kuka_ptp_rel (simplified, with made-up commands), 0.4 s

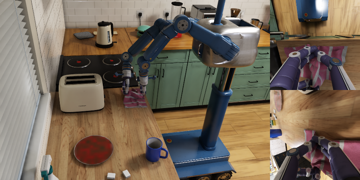R joints 103 -18 52 60 -45 62, 676 94 53, 11 63 -77, 10 -77 -63, 0, tips 0 -6 146, 12 -1 146, -12 7 148. L joints 122 -16 87 23 -39 -100, 558 102 45, -9 -9 -99, 8 99 -9, 0, tips 0 4 146, 12 -2 146, -12 -7 149. Torso joints 840. Camera 908 1398 931, -18 -82 -54, -98 19 5

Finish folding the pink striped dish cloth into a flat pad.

R: PTP_REL {A1 -0.08, A2 -0.01, A3 -0.14, A4 -0.10, A5 -0.01, A6 0.12}
L: PTP_REL {A1 0.47, A2 -0.03, A3 0.59, A4 0.83, A5 -1.44, A6 -0.13}
